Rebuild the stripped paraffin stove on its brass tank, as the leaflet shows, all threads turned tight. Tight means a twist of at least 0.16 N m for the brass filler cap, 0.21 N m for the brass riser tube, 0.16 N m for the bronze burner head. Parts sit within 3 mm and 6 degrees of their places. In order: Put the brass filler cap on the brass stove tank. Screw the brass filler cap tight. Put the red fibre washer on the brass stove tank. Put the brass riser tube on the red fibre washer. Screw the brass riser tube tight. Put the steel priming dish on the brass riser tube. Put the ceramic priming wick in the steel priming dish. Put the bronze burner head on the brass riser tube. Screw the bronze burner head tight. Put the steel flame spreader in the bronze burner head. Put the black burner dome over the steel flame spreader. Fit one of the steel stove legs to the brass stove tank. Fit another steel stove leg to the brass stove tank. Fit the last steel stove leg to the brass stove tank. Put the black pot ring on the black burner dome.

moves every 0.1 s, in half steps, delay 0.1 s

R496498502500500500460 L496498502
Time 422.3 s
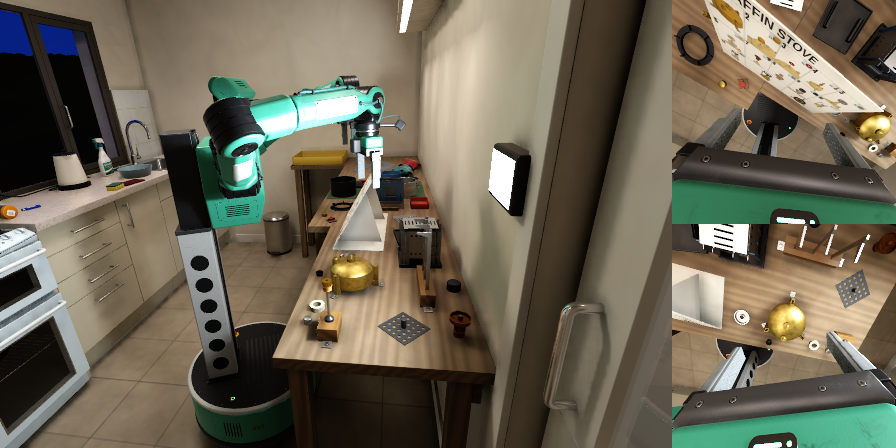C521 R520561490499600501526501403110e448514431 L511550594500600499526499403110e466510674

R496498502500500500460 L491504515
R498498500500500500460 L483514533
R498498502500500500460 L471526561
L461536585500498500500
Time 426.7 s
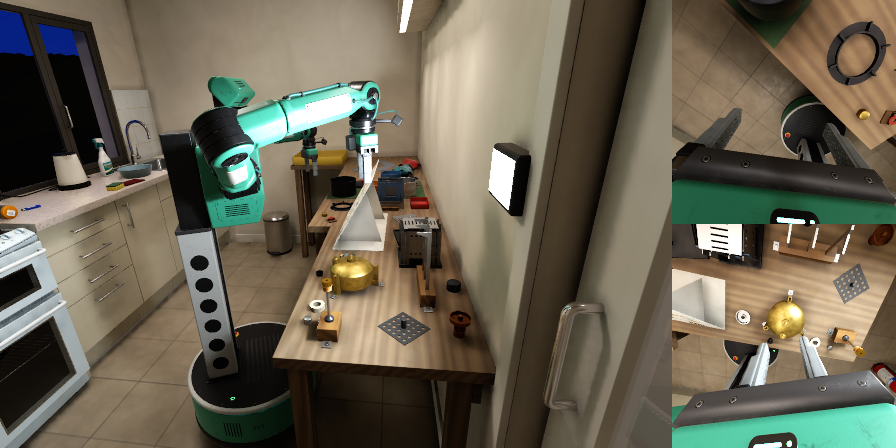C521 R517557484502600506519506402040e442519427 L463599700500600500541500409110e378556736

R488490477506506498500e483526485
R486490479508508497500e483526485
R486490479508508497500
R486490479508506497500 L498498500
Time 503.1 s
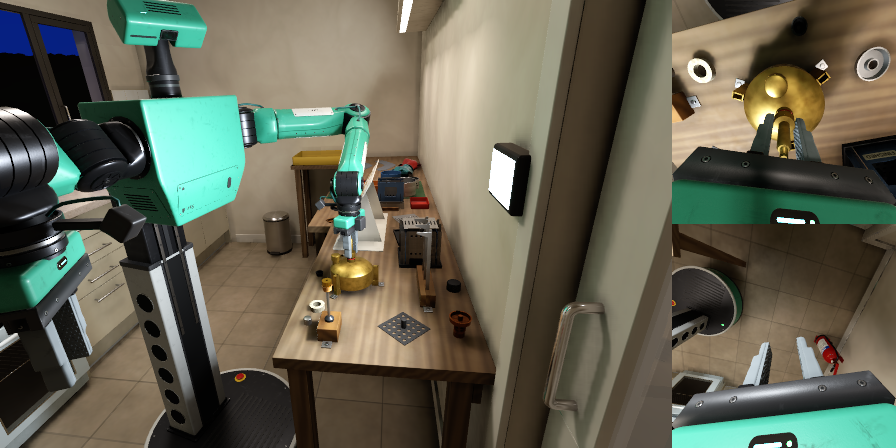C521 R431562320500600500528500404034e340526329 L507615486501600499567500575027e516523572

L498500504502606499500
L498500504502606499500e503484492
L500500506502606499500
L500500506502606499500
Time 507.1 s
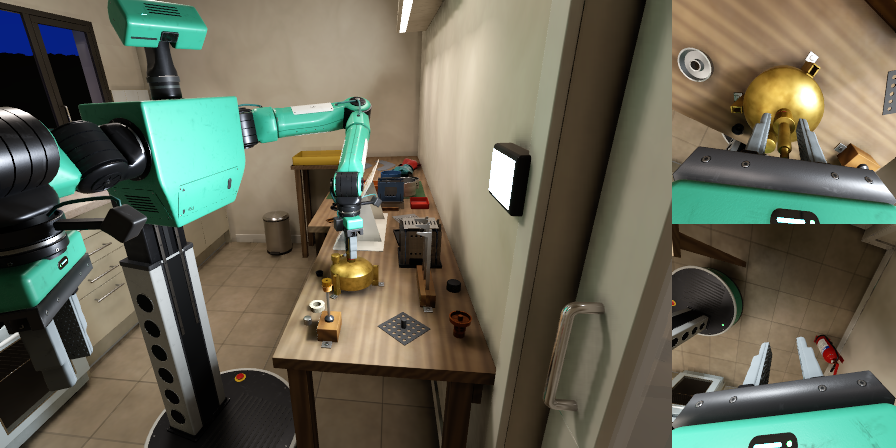C521 R431562321500600500528500404034e340526329 L507615486501600500544499410035e516520570

L498498504500392500500
L497498503497394500500
L497500503497394500500e498516507
L500500503500394500500
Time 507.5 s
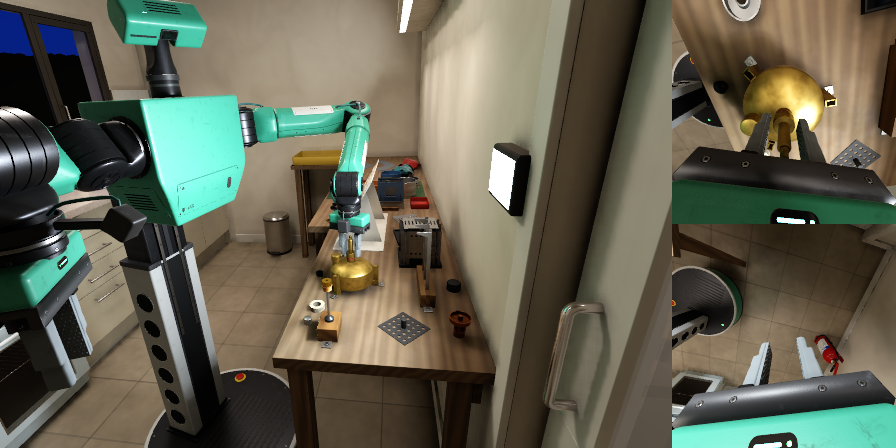C521 R431562321500600500528500404034e340526329 L507615486501600499595499470035e516523571

L500500503500394500500
L498498501498394501500e497518505
L498498501498394501500
L500498503499394498500e498512501
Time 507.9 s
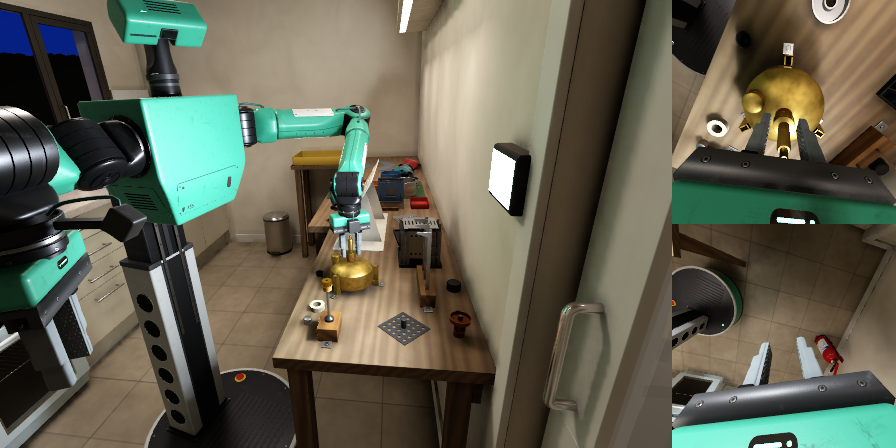C521 R431562321500600500528500404034e340524329 L507615486500600499589500547035e515527573

L498502504500394500500
L498498501500394500500
L498498501500394500500e498514504
L500498503497396500500
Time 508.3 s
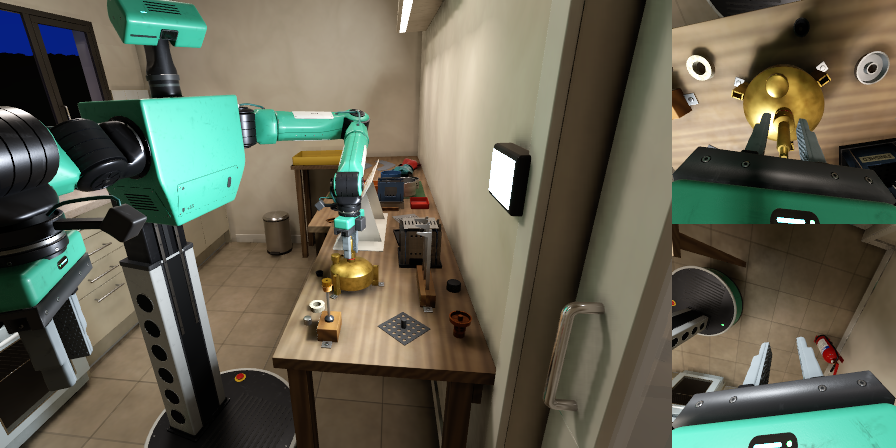C521 R431562320500600500528500404034e340525329 L507615486500600500529500596035e515530574

L500498503499406498500
L497500503500424500500e500508500
L498500501498456501500
L498498501500484500500
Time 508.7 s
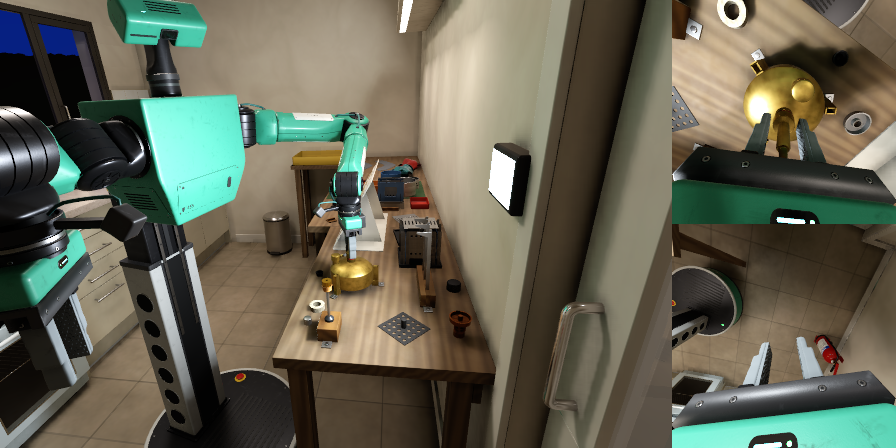C521 R431562321500600500528500404034e340525329 L507615486501600499475501597035e514532575

hold
hold
L500500503500500500465
hold
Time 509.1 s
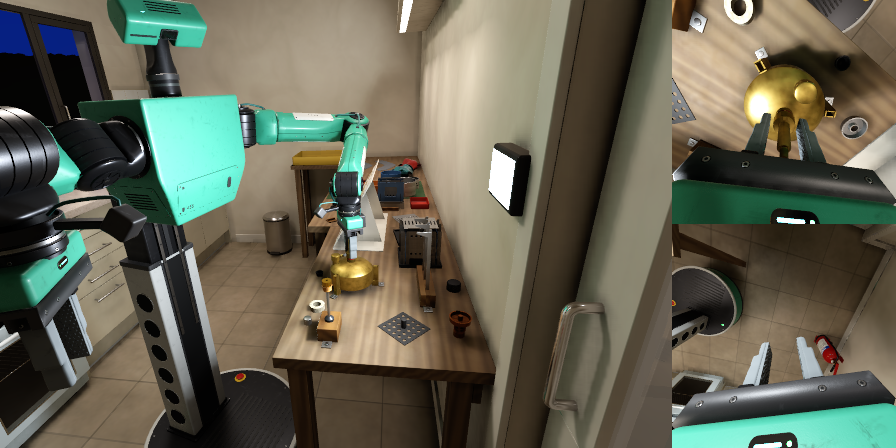C521 R431562321500600500528500404034e340525329 L507615486501600500473500596029e514532574

hold
hold
L500498503498506501500
L500500503500532500500
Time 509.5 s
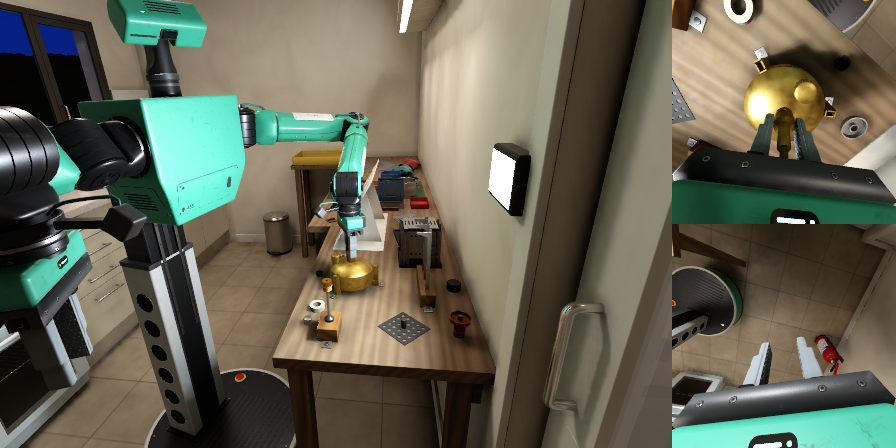C521 R431562321500600500528500404034e340525329 L507615486500600500475500597027e514532575

L500500503500562500500
L500500503500586500500
L500500503500598500500e505482493
L500500503499604498500
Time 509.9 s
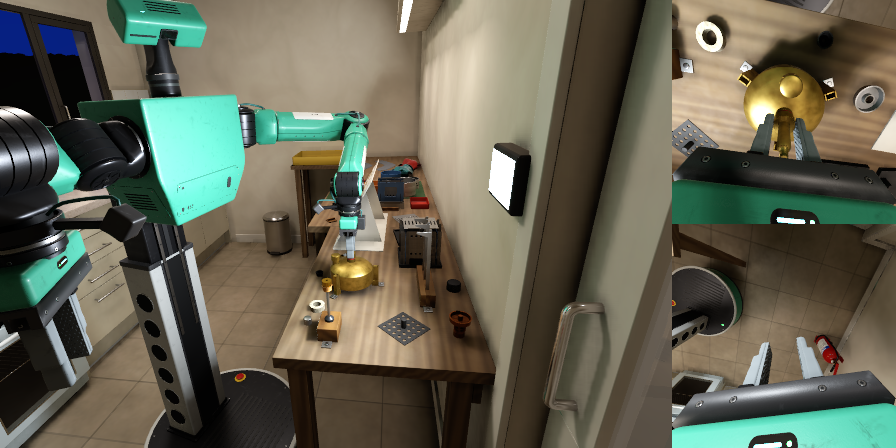C521 R431562321500600500528500404034e340525329 L507615486500600499532500595027e515530574

L500500503500606497500
L498500504502606499500e505482493
L498500504502606499500
L498500504502608499500
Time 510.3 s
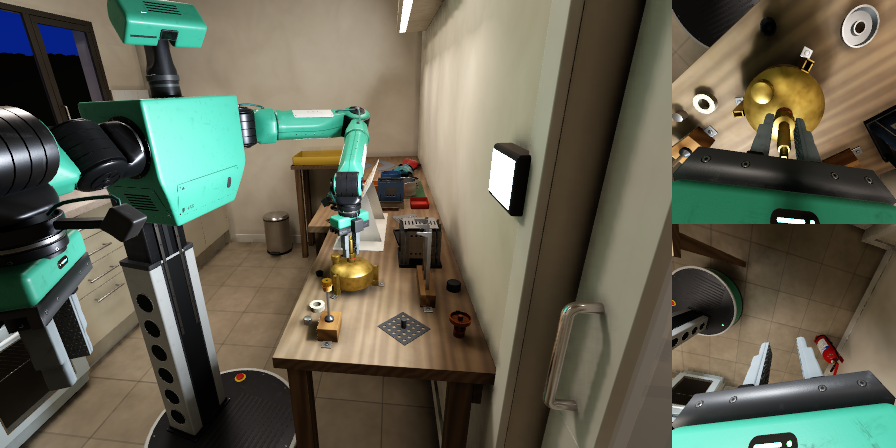C521 R431562321500600500528500404034e340525329 L507615486500600499585500552027e515527573

L498500504502608499500e505482490
L498500504502606499500
L500500503502606499500
L501500504500606497500e503482492
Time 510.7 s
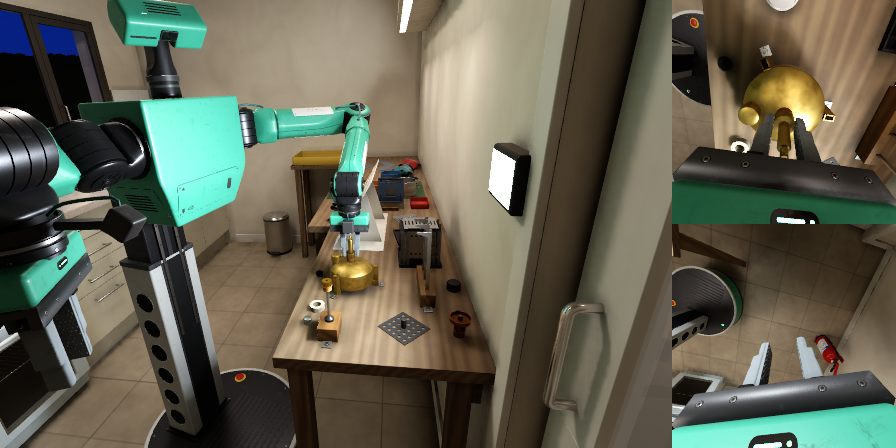C521 R431562321500600500528500404034e340526329 L507615486500600500594500465027e516523571

L501500504499606498500
L501500504502606499500
L501500504502606499500
L501500504500608500500e502486490
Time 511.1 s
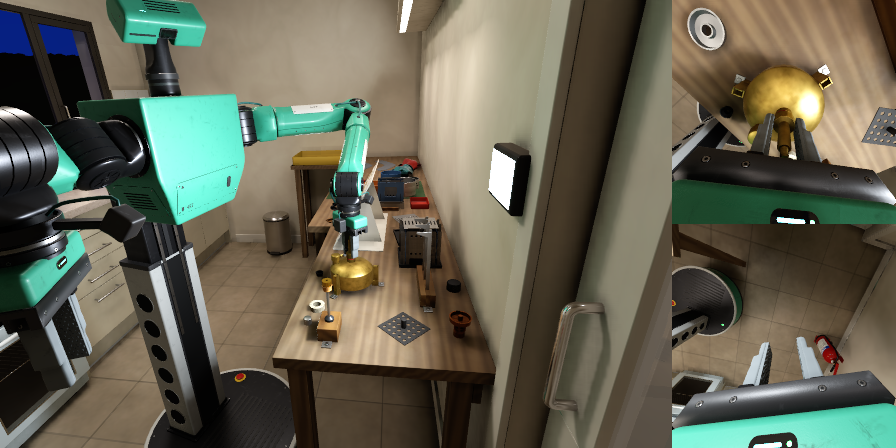C521 R431562321500600500528500404034e340525329 L507615486500600499550499413027e516521570

L501500504500608500500
L501500504500606497500e502484487
L501500504500606497500
L501500504502606499500
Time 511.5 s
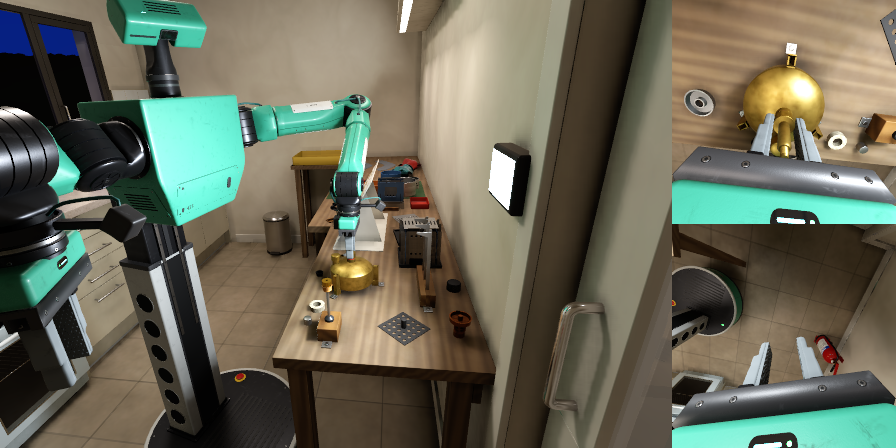C521 R431562321500600500528500404034e340525329 L507615486501600499463499407027e517517568

L500500503502606499500e504482489
L500500503502606499500
L500500503502604499500
L500500503502594499500
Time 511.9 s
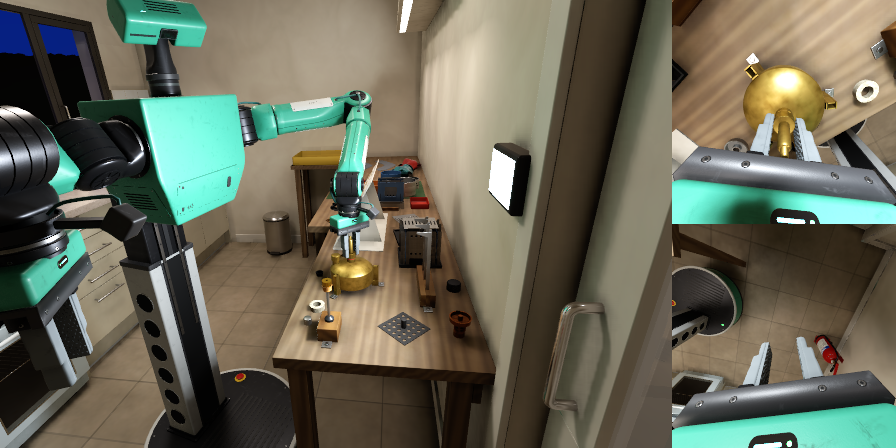C521 R431562321500600500528500404034e340525329 L507615486500600499408500460027e517514566

L500500503500576497500e502486490
L500500503500544497500
L500500503502516499500
hold
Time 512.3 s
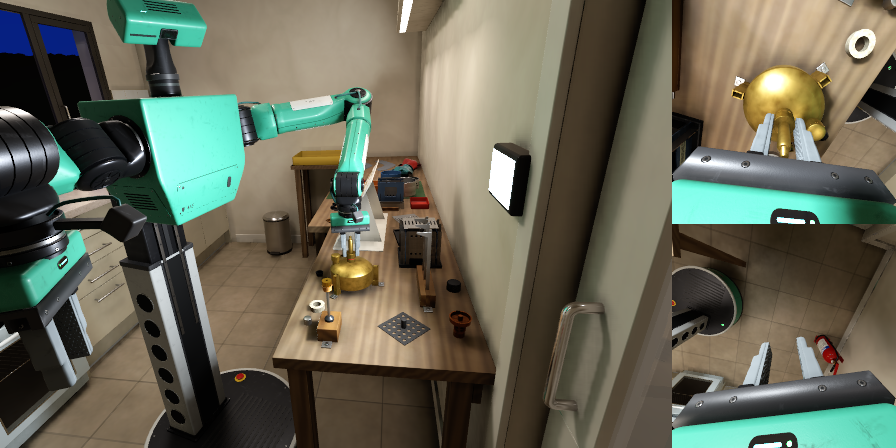C521 R431562321500600500528500404034e340525329 L507615486500600500400500496027e517512565

hold
L500500503499500498510
L500500503499500498508
hold
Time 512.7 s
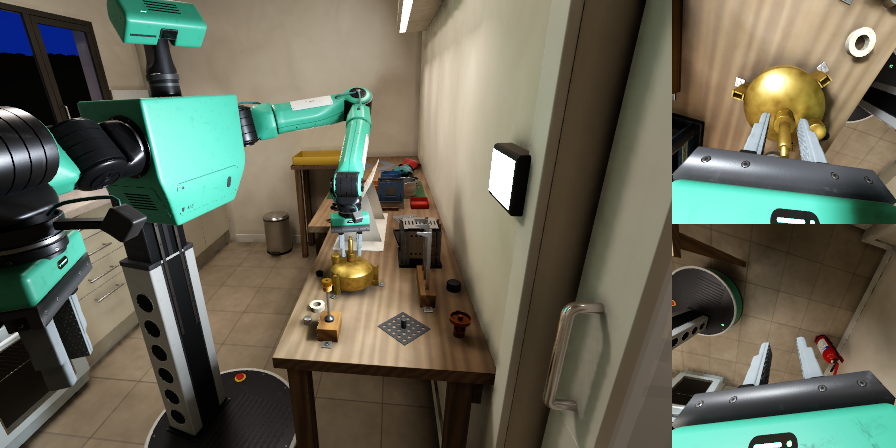C521 R431562321500600500528500404034e340525329 L507616486501600499400501496035e517512565

hold
L497498503500494500500
L498498504500468500500
L500498503500440500500
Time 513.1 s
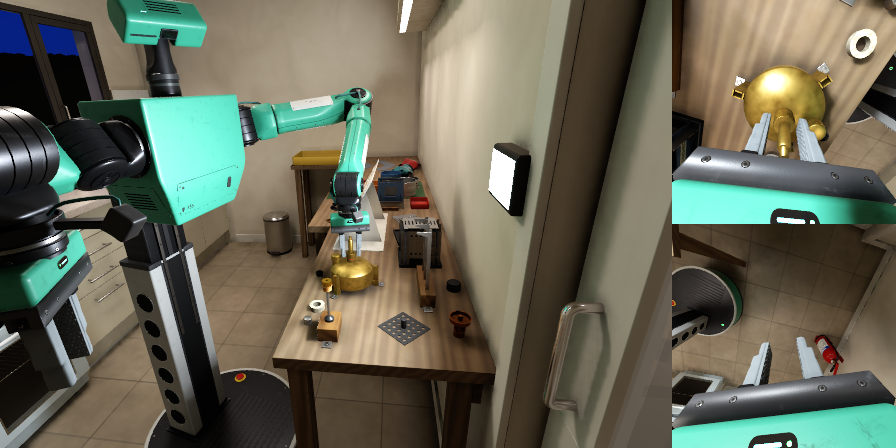C521 R431562321500600500528500404034e340525329 L507616486501600499401501486035e517512565

L500498503500416500500
L498498501498400501500e500510506
L498500501498394501500
L498500501500394500500
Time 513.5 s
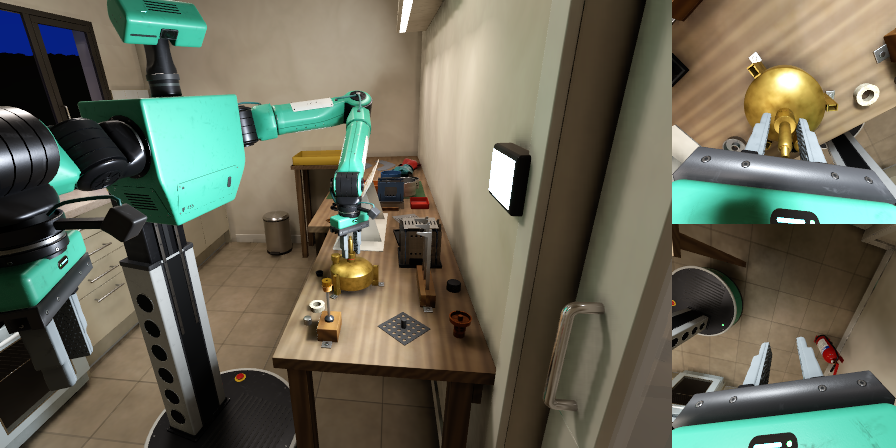C521 R431562321500600500528500404034e340525329 L507615486500600499433500426035e517515567

L497500503500394500500
L500498503499394498500e499510508
L500498503499394498500
L500498503498394501500
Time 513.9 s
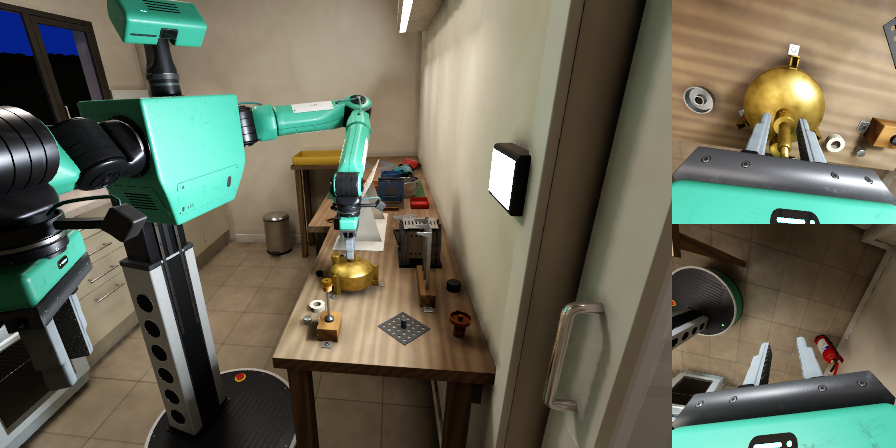C521 R431562321500600500528500404034e340525329 L507615486501600500506500400035e517518568

L497500503498394501500e498516507
L497500503500394500500
L498498501499394498500
L500498503497394500500e498514507
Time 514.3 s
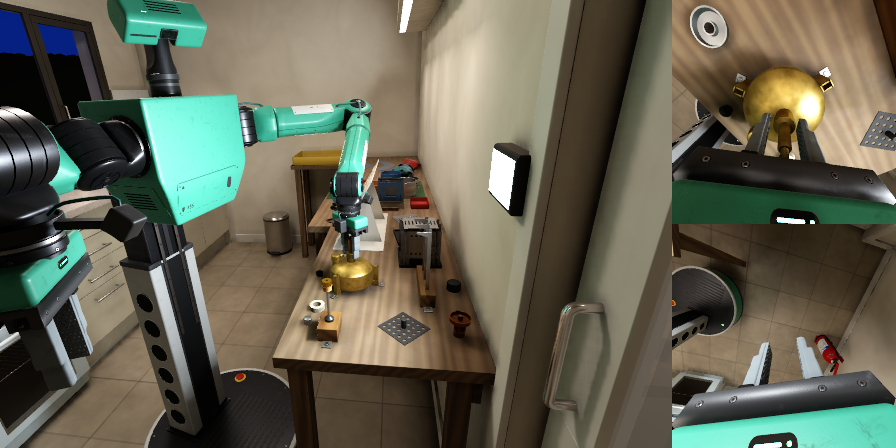C521 R431562321500600500528500404034e340525329 L507616486501600500569500427035e516521570

L500500503498394501500
L500498503500394500500
L498498501500392500500e500512506
L498500501497394500500
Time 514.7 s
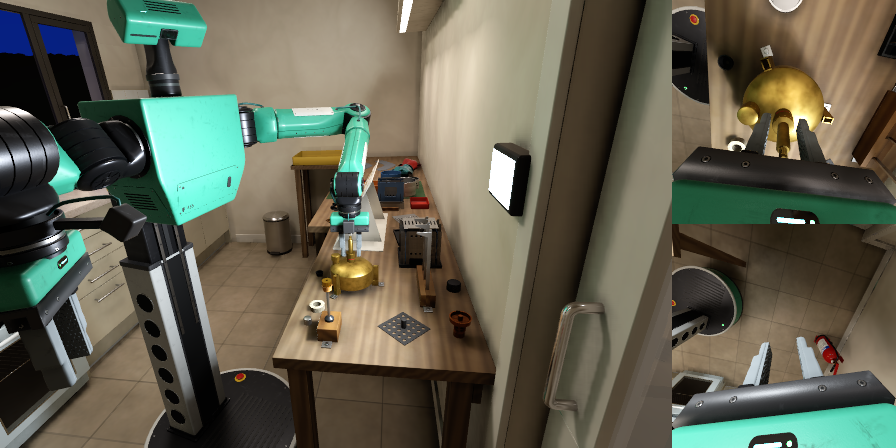C521 R431562321500600500528500404034e340525329 L507615486501600500600499499035e516524571

L498500501500394500500
L498498504500394500500e498512504
L500498503500394500500
L498500501498394501500
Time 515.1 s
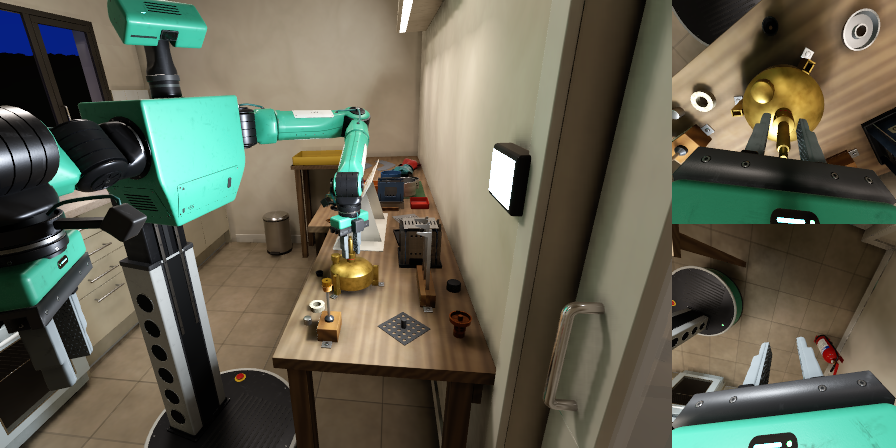C521 R431562321500600500528500404034e340526329 L507615486501600500571500570035e515527573

L497500503498394501500e497518505
L500498503499396498500
L500498503500406500500
L497500503500424500500e498512501
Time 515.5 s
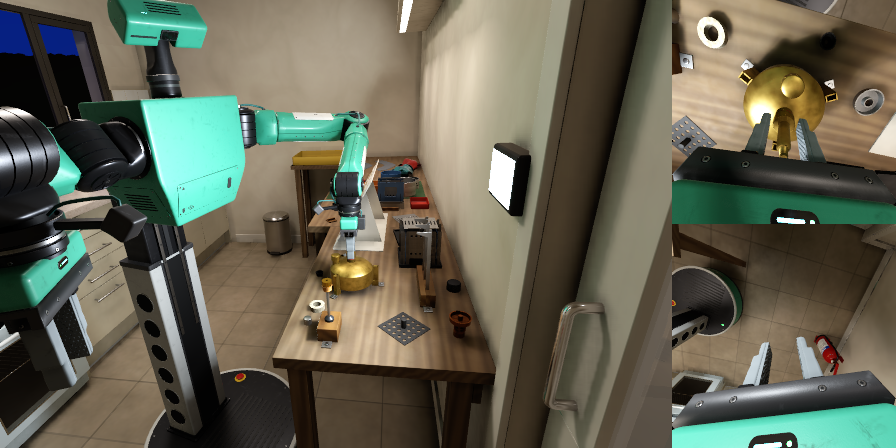C521 R431562321500600500528500404034e340526329 L507615486500600499493501600035e514532575

L498500501500456500500
L498498501500484500500
hold
hold
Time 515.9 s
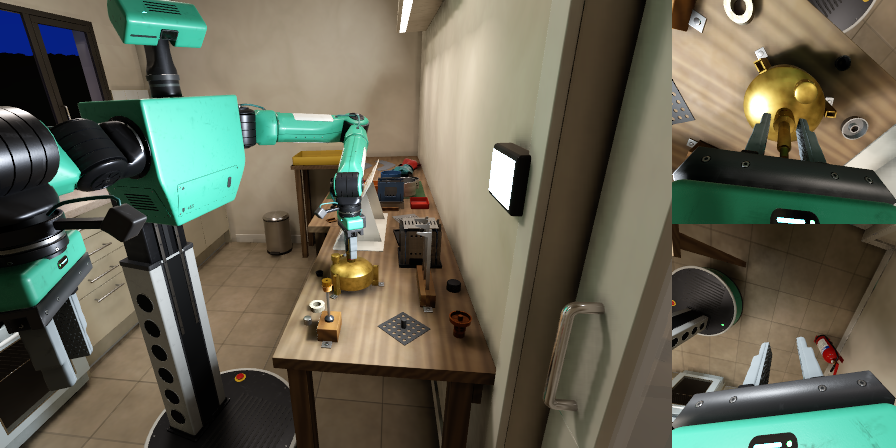C521 R431562321500600500528500404034e340525329 L507616486500600500473500596035e514533575

L500498503500502500465
hold
L500500503499500498500
hold
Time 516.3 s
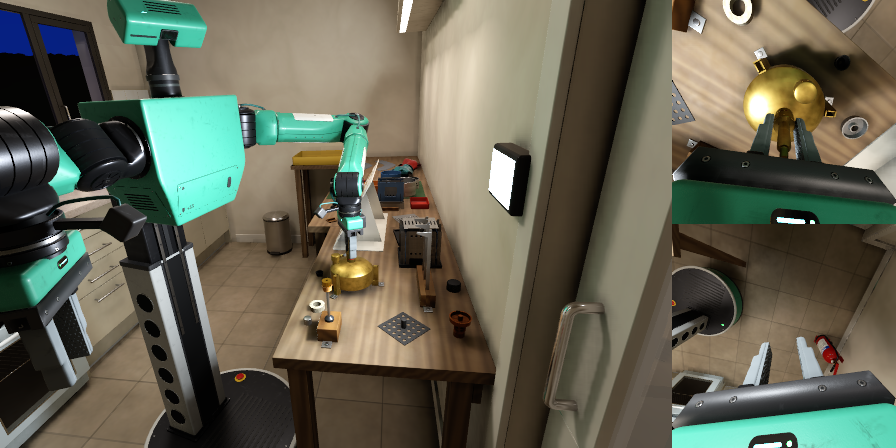C521 R431562321500600500528500404034e340525329 L507615486501600500474501597027e514533575

L500500503500504500500
L500500503500530500500
L500500503500560500500
L500500503500584500500e505482493
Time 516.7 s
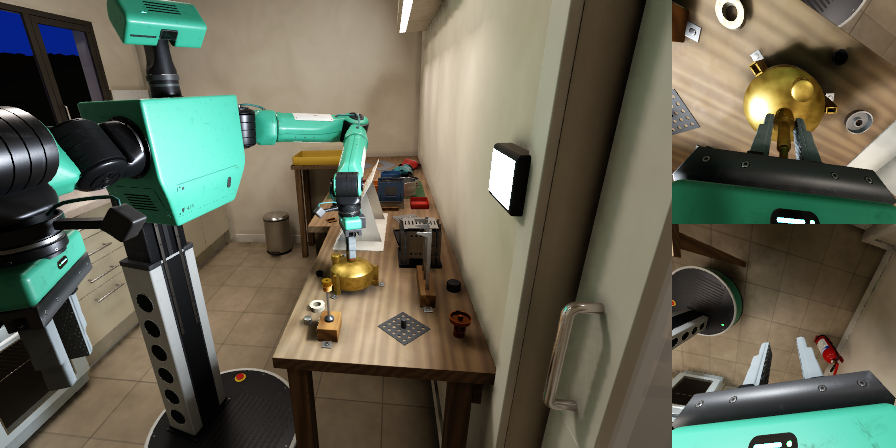C521 R431562321500600500528500404034e340525329 L507615486501600500489501599027e514532575

L500500503500598500500
L500500503500604500500
L500500503502606499500e505482490
L500500503502606499500
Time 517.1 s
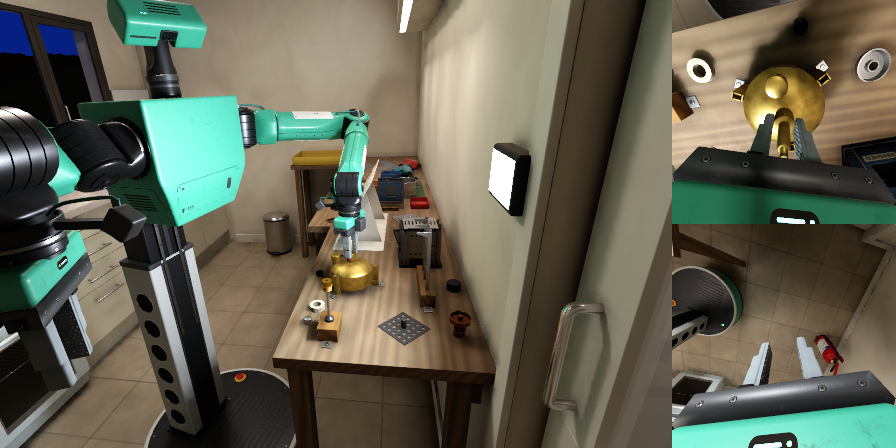C521 R431562321500600500528500404034e340525329 L507616486500600499566500575027e515528573

L500500503502606499500
L500500503502606499500
L500500503500606497500e505480490
L500500503500606497500
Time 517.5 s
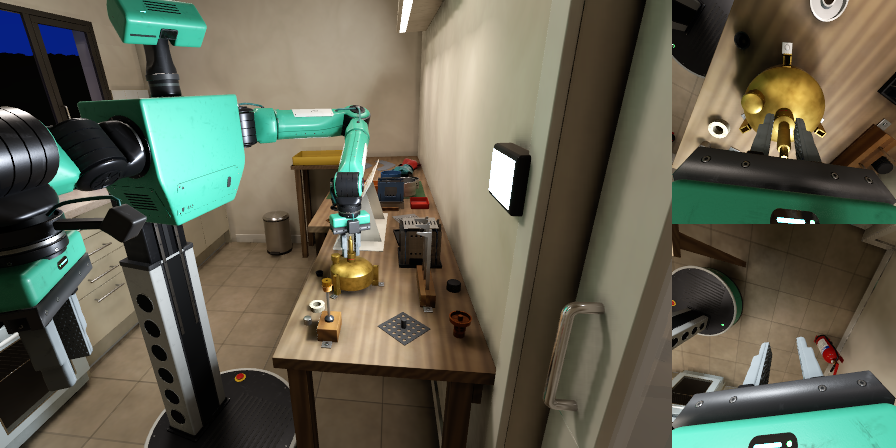C521 R431562321500600500528500404034e340526329 L507616486500600499600500506027e516525572

L500500503502604499500
L500500503502604499500
L500500503499606498500e502484490
L501500504499606498500
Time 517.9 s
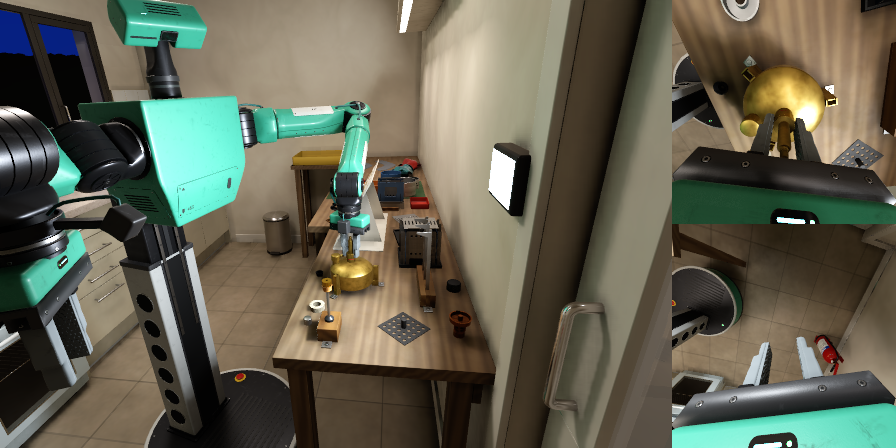C521 R431562321500600500528500404034e340526329 L507616486500600499575499434027e516522570

L501500504500606497500
L501500504500606497500e504482489
L500500503500606500500
L500500503500604500500
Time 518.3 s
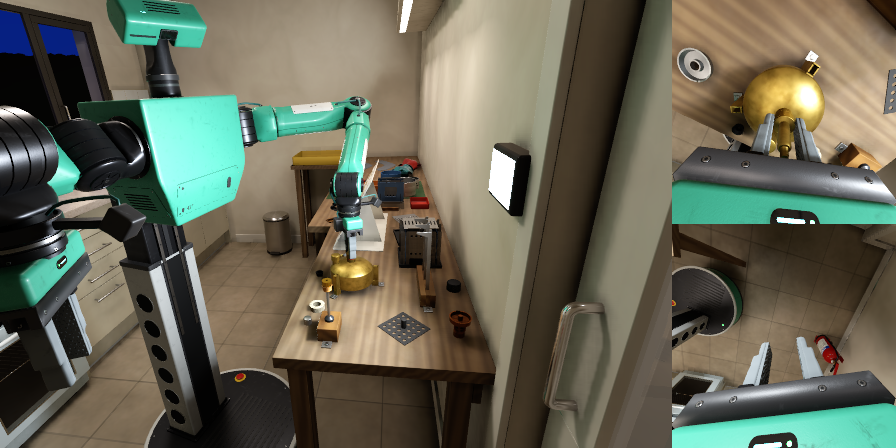C521 R431562321500600500528500404034e340524329 L507616486500600499505499400027e517518568

L500500503502604499500
L501500504502606499500e502484490
L501500504502606499500
L498500504502606499500
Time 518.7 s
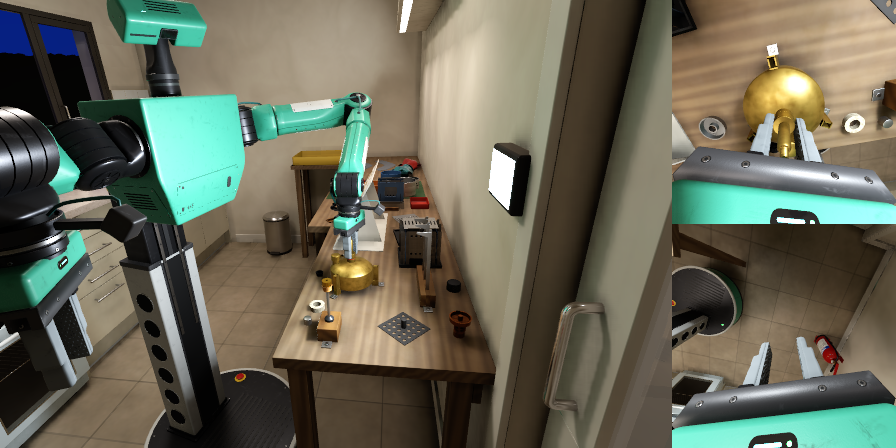C521 R431562320500600500528500404034e340526329 L507616486501600499434500425028e517515567

L498500504500606500500e502482487
L498498504500596500500
L500498506502580499500
L500498503502552499500
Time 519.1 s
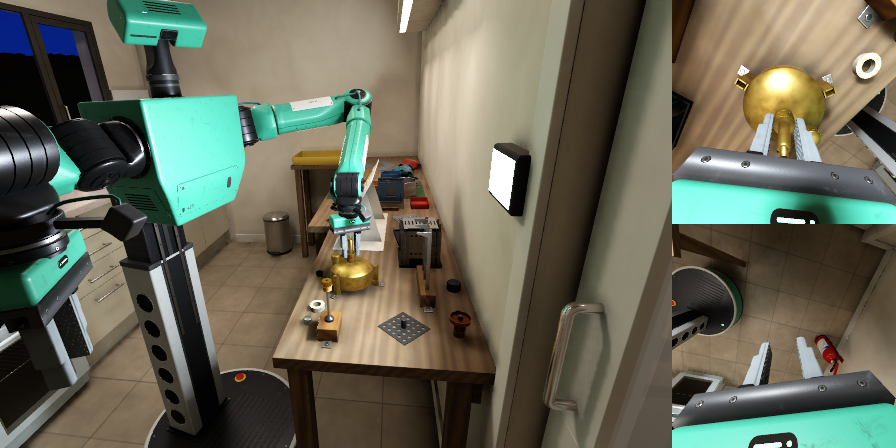C521 R431562321500600500528500404034e340525329 L507616486500600500401500484028e517512565

L501498502499528498500
hold
hold
hold
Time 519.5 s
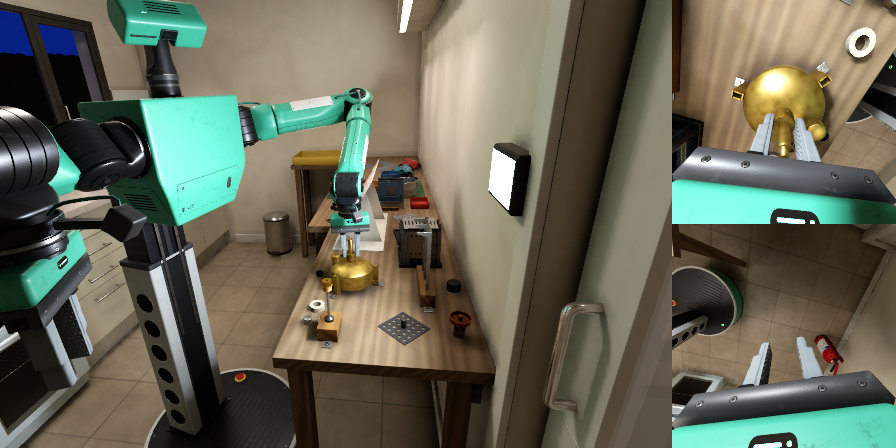C521 R431562321500600500528500404034e340525329 L507616486500600499400500496027e517512565

L500498503500500500510
L500498503500500500508
hold
hold
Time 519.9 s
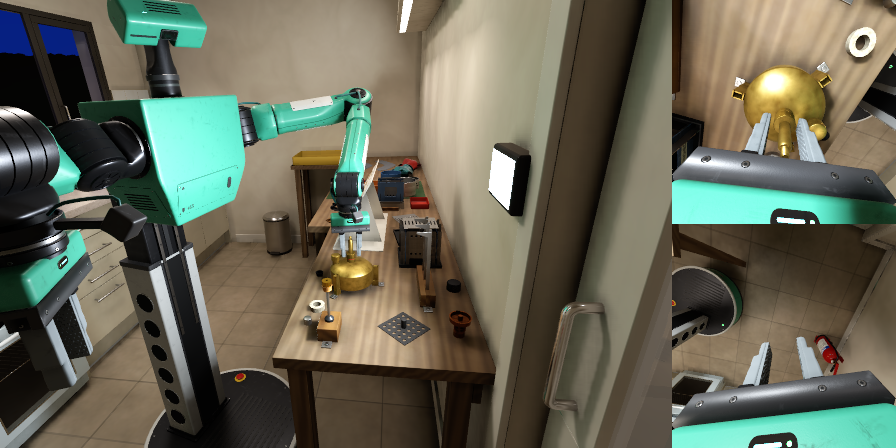C521 R431562321500600500528500404034e340525329 L507616486500600499400500496035e517512565

L497486503
L497464503
L500444503
L500434503
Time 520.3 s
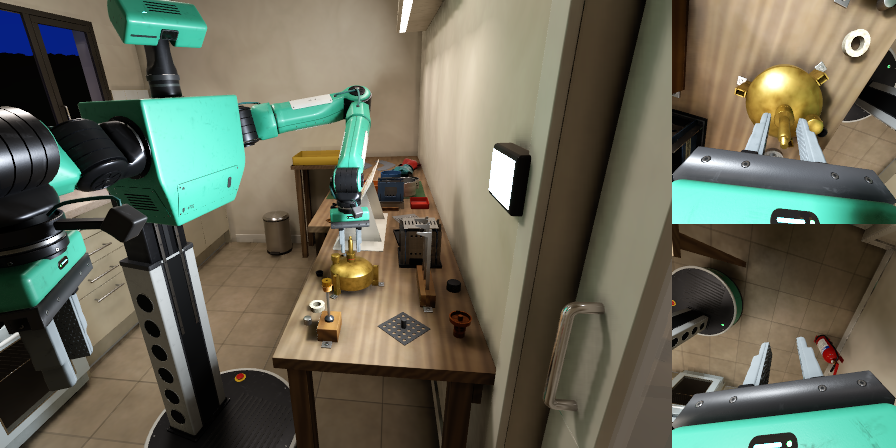C521 R431562321500600500528500404034e340525329 L507609486500600499400500496035e516509567

L498434510500498500500e487462519
L497444518500492500500
L498460525500482500500
L498474531500472500500
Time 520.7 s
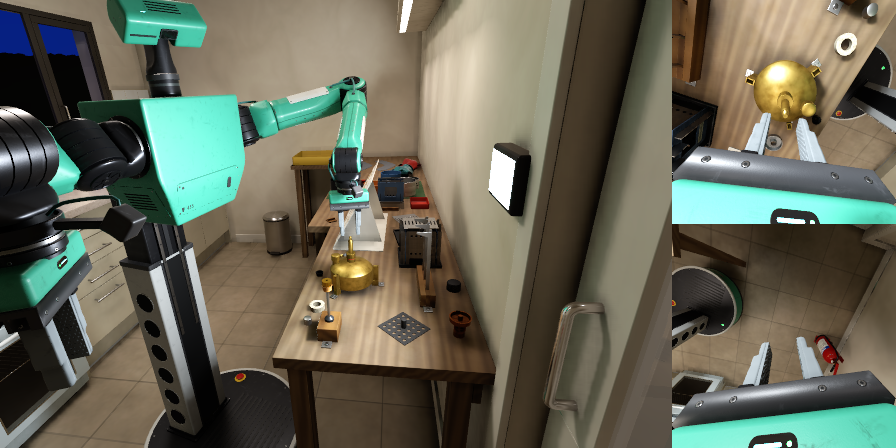C521 R431562321500600500528500404034e340525329 L507597489501600499401500489035e513502573

L499484535500456500500
L497494542500440500500e483498538
L497506548500426500500e481522548
L495518549500418500500e482544553
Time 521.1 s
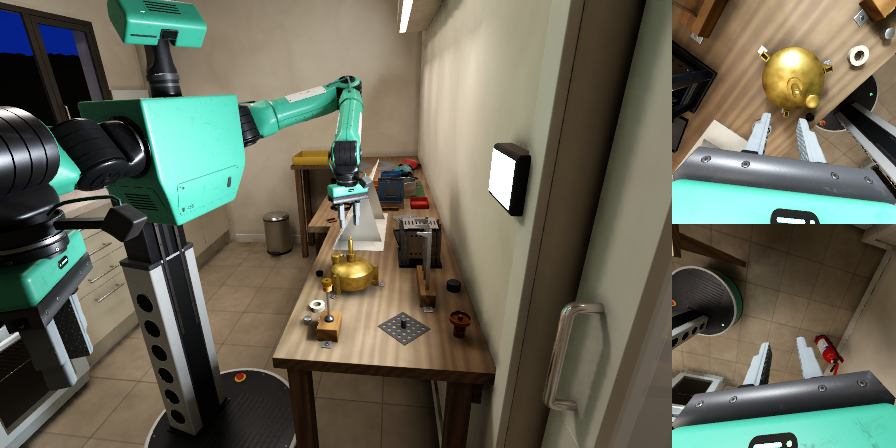C521 R431562321500600500528500404034e340525329 L507596497501600499414500449035e509503583

L496528551501416502500e482542550
L498532552500416500500e480528541
L495534549500414500500e477534547
L494532548498414501500e471550552
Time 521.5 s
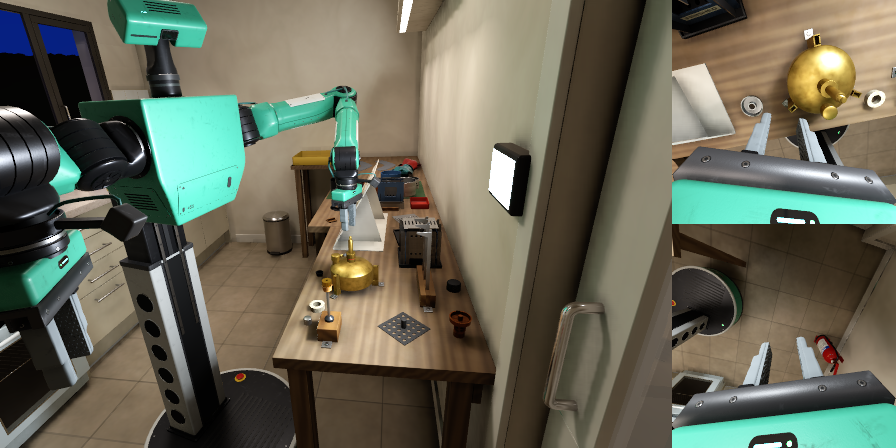C521 R431562321500600500528500404034e340525329 L506603508501600500462500408035e504511594

L495532549498414501500e468546552
L496532551500414500500e470530542
L498534549502416499500e473520536
L497536548500420500500
